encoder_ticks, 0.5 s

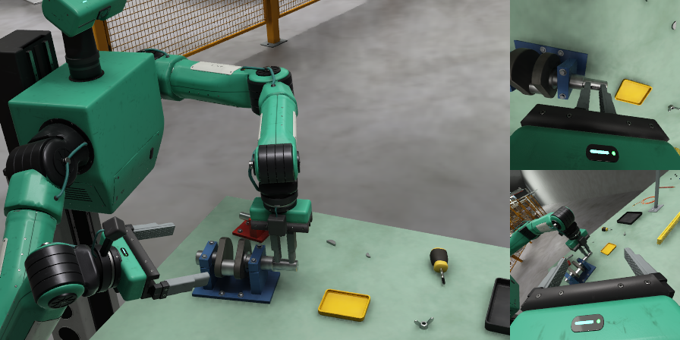R joints 18 54 34 103 -68 90 -19, 501 -492 268, 57 77 -29, 74 -63 -24, 110. L joints 94 -16 -89 58 -87 92 168, 577 -228 87, 0 1 -100, 100 8 1, 17. Torso joints 543. Camera 960 -1307 918, -32 81 -48, 94 32 -9
2250,2664,2440,3221,1274,3073,1828,110,3122,1870,1037,2707,1059,3098,3964,17,543

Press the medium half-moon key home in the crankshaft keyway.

2250,2664,2439,3221,1274,3072,1828,110,3120,1874,1039,2713,1060,3095,3965,23,543
